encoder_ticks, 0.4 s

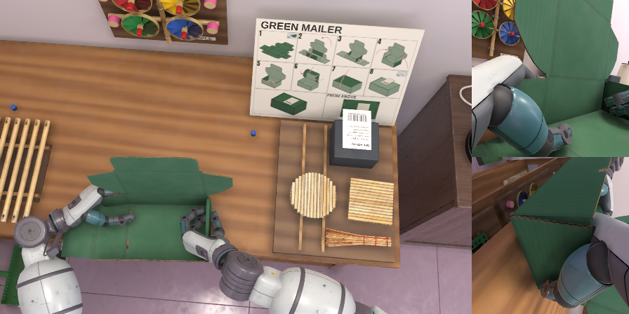R joints 70 30 -70 110 19 -51 -30, 717 73 851, 79 -10 -60, 3 99 -13, 9, tips 20 45 153, 30 71 154, 6 78 153. L joints 44 17 17 74 90 -82 -36, 744 288 836, 1 -85 -53, -82 30 -48, 33, tips 38 -37 150, 29 -92 155, 6 -89 154. Torso joints 468. Base. Camera 461 -13 2100, 32 1 -95, 2 -100 0
2849,2392,1250,3298,2270,1463,1711,9,20,45,153,30,71,154,6,78,153,2551,2237,2240,2887,3074,1120,1638,33,38,-37,150,29,-92,155,6,-89,154,468,0,0,2048

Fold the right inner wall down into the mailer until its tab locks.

2851,2399,1256,3290,2299,1494,1708,0,22,53,151,30,67,153,6,79,153,2550,2232,2240,2877,3074,1121,1611,46,21,-23,153,30,-87,154,6,-89,154,467,0,0,2048
